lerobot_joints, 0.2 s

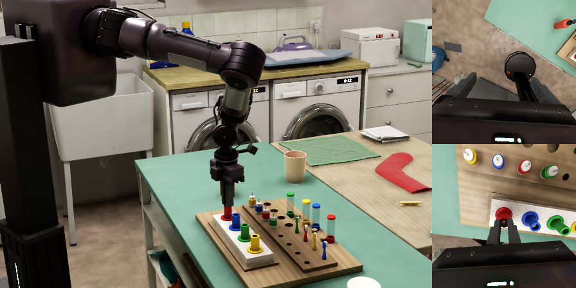R joints 68 58 -110 103 -54 -20 142, 367 -272 105, 0 -1 -100, -19 -98 1, 13. L joints -1 135 22 124 -73 46 141, 369 299 534, 0 0 -100, 0 -100 0, 110. Torso joints 922. Base. Camera -718 -1385 809, 65 69 -32, 72 -69 -3
{"right_j1.pos": 68.1, "right_j2.pos": 57.7, "right_j3.pos": -110.0, "right_j4.pos": 103.0, "right_j5.pos": -54.2, "right_j6.pos": -19.7, "right_j7.pos": 141.9, "right_grip.pos": 12, "left_j1.pos": -1.4, "left_j2.pos": 135.0, "left_j3.pos": 21.7, "left_j4.pos": 124.2, "left_j5.pos": -73.1, "left_j6.pos": 45.9, "left_j7.pos": 141.0, "left_grip.pos": 100, "t1.pos": 921.6, "forward.pos": 0.0, "left.pos": 0.0, "turn_left.pos": 0.0}

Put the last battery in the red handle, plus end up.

{"right_j1.pos": 68.1, "right_j2.pos": 57.7, "right_j3.pos": -110.0, "right_j4.pos": 103.0, "right_j5.pos": -54.3, "right_j6.pos": -19.7, "right_j7.pos": 141.9, "right_grip.pos": 21, "left_j1.pos": -1.4, "left_j2.pos": 135.0, "left_j3.pos": 21.6, "left_j4.pos": 124.2, "left_j5.pos": -73.2, "left_j6.pos": 45.9, "left_j7.pos": 141.0, "left_grip.pos": 100, "t1.pos": 921.6, "forward.pos": 0.0, "left.pos": -0.2, "turn_left.pos": 0.0}
